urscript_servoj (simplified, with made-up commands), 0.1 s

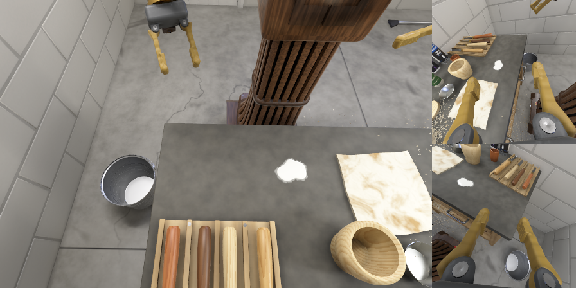R joints 138 10 -53 142 -70 83 -167, 361 -384 1015, 80 27 -54, 33 -94 1, 56. L joints 121 69 52 137 101 11 -10, 389 107 1062, 34 -84 -43, -92 -40 4, 100. Torso joints 406. Camera 753 -300 1378, -46 0 -89, -2 100 1
right: servoj([2.4010, 0.1691, -0.9184, 2.4803, -1.2265, 1.4469, -2.9219])
right: rq_move(112)
left: servoj([2.1092, 1.1987, 0.9006, 2.3990, 1.7633, 0.1918, -0.1749])
left: rq_move(0)
set_torso([0.406])

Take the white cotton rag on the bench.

right: servoj([2.3845, 0.0264, -0.7302, 2.4628, -1.1091, 1.3723, -2.8728])
left: servoj([2.1084, 1.1983, 0.9012, 2.3986, 1.7647, 0.1917, -0.1769])
